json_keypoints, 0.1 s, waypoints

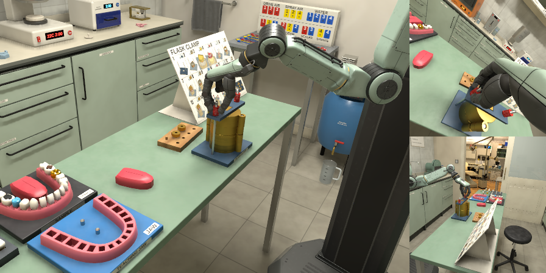R 411 -395 1036, 1 -7 -100, 16 -98 7, 12, tips 20 40 149, 31 71 150, 8 72 149, -13 51 67. Base. Camera 1207 251 1489, -67 -57 -48, -68 73 6
{"arm": {"points": [410.1, -386.9, 1155.6, 408.4, -378.8, 1034.8, 413.7, -410.8, 1036.9], "thumb": [20.0, 39.8, 148.5], "index": [31.0, 71.3, 150.0], "middle": [7.6, 71.5, 149.5], "ring": [-13.5, 51.4, 67.3]}, "base": [0.0, 0.0, 0.000]}

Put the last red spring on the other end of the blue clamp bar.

{"arm": {"points": [410.4, -387.6, 1162.6, 407.9, -374.9, 1041.7, 414.2, -412.8, 1043.7], "thumb": [20.0, 35.8, 148.5], "index": [31.0, 75.3, 150.0], "middle": [7.6, 75.5, 149.5], "ring": [-13.5, 51.4, 67.2]}, "base": [-0.6, 0.0, 0.001]}
